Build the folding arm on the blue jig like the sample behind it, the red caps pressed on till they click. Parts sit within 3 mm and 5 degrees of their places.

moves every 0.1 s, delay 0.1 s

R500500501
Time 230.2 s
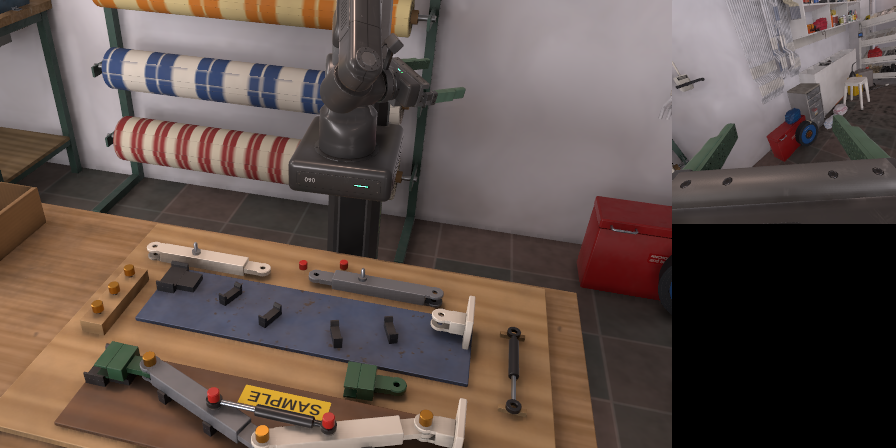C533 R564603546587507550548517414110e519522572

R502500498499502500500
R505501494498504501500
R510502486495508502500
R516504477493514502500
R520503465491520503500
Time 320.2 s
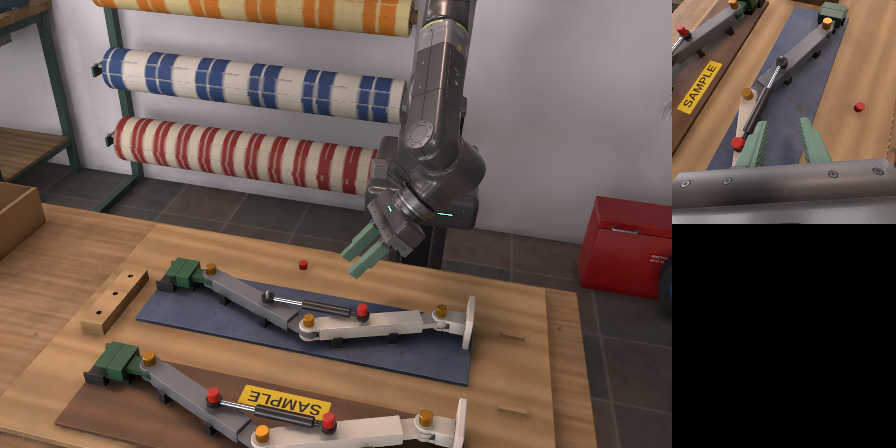C533 R515649452433573487481501598036e556534519

R481516559500515500500
R485521548500512500500
R489522537501508501500
R493518525
R496512515500501500500
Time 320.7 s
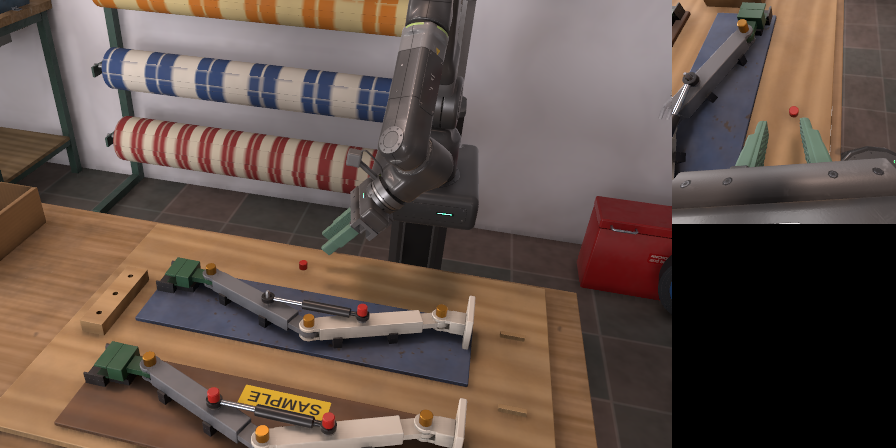C533 R506658477431573501501500600036e551532522

R499505507
hold
hold
hold
R497503501
R492508501
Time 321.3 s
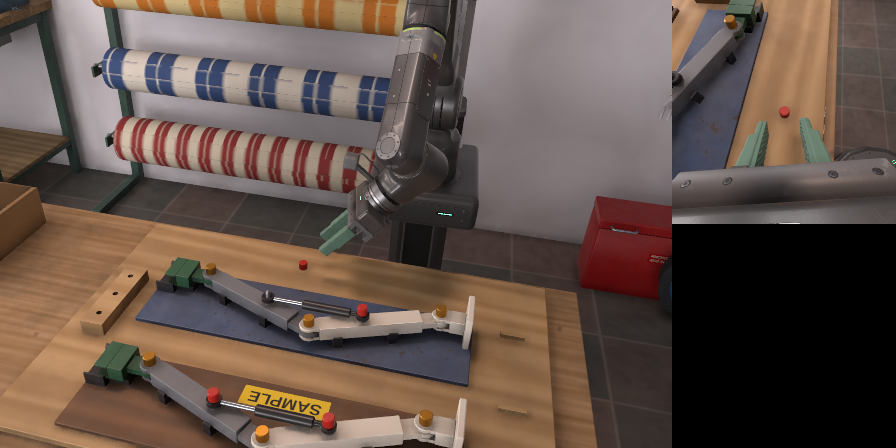C533 R505661480432573501502500600036e550533521

R486515501
R482520502500501500500
R481520502
R484516502
R489511501
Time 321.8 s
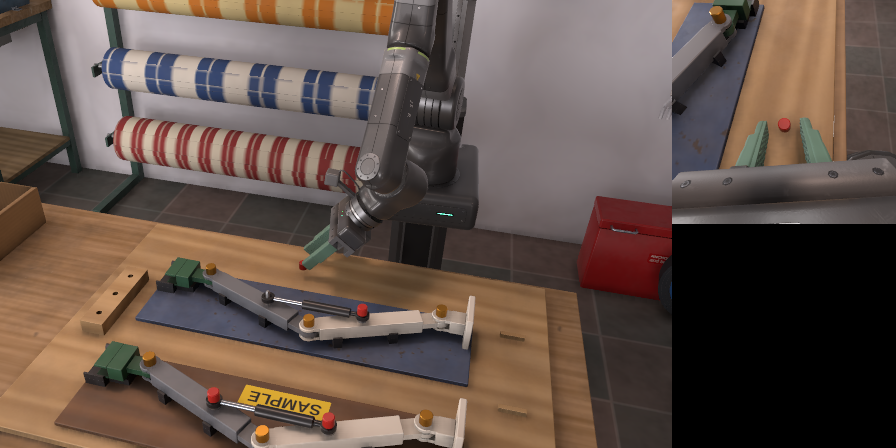C533 R497670480432573502503500600036e544538515

R494506501
R497503501
hold
R501499501
R501499501500500500464
hold
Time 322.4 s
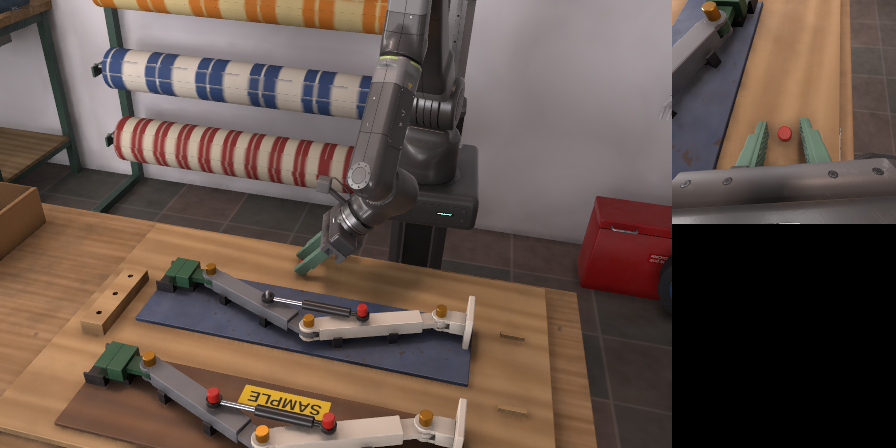C533 R494672480432573502503500600036e541541512

hold
hold
hold
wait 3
R501491501
R500482500
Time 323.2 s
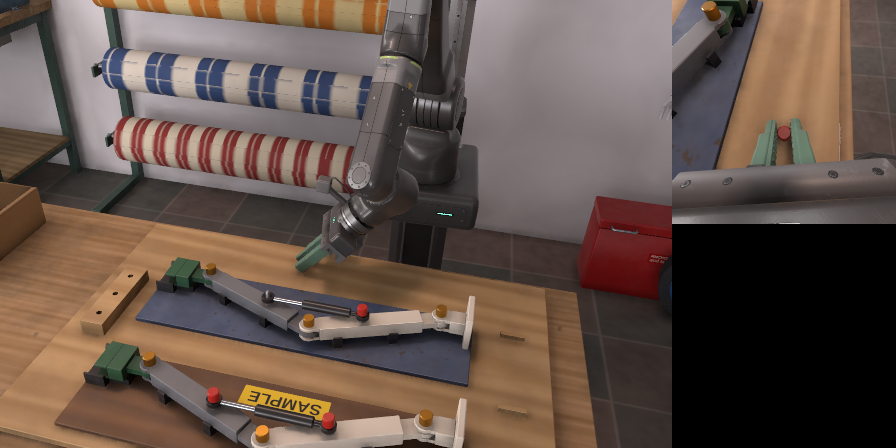C533 R494672480432573502503500600015e541541512

R498469494500499500500
R494461484500498500500
R489464468500497500500
R484472454500497500500
R480481445500496500500
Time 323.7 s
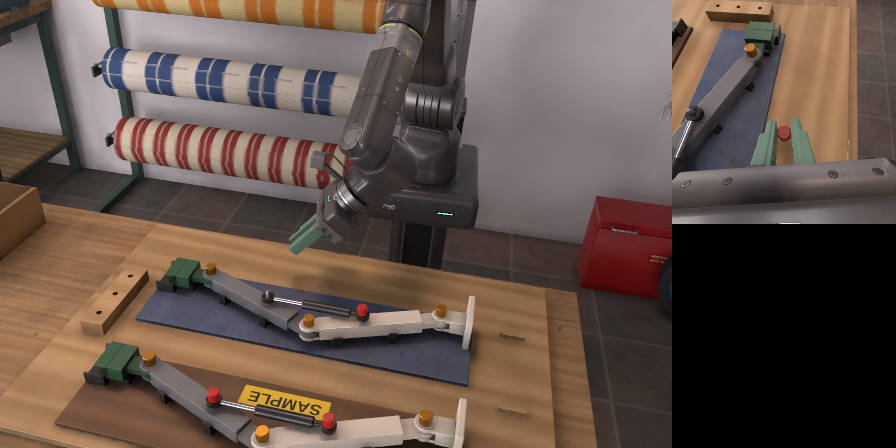C533 R491656470432573500499500600015e543534521

R479487444499496500500
R482492451499497501500
R486497461499498501500
R492503475
R496506488
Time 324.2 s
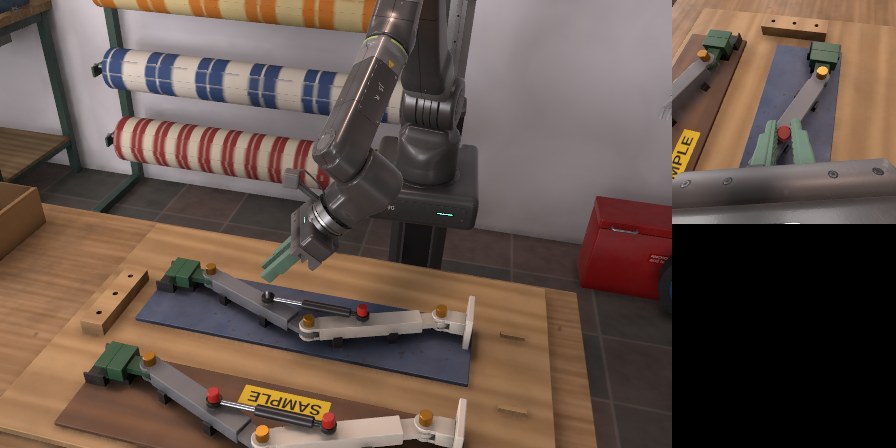C533 R482651444432573496495500600015e539541512

R499505497
hold
hold
hold
R501502501
R501505501
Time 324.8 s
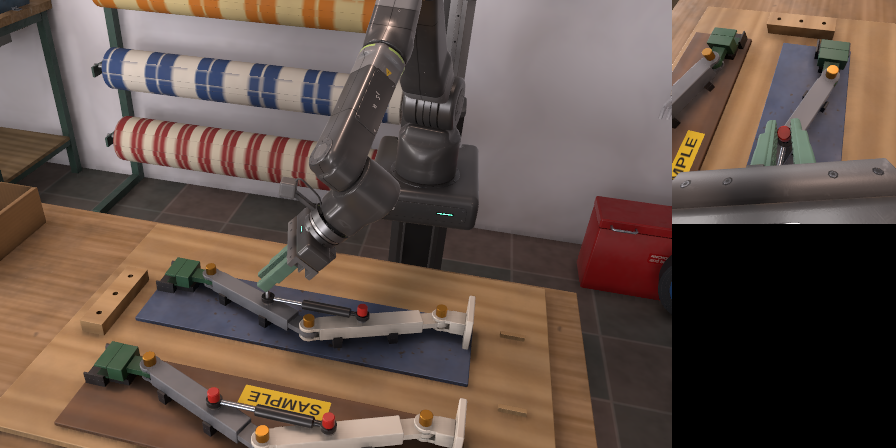C533 R481653442432573496494500600015e538544510

R501506501
R501506501
R501507501
R501507501
R500507501
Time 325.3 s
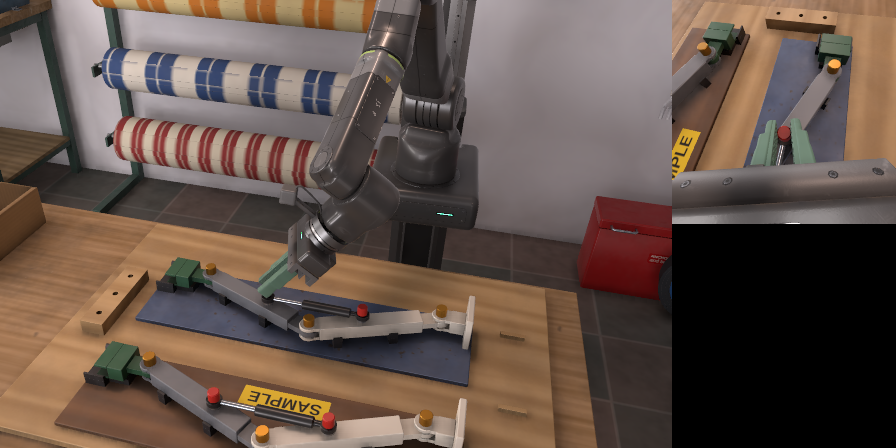C533 R482657442432573496495500600015e538545508

R500507501
R500509501
R500511501
R500513501
hold
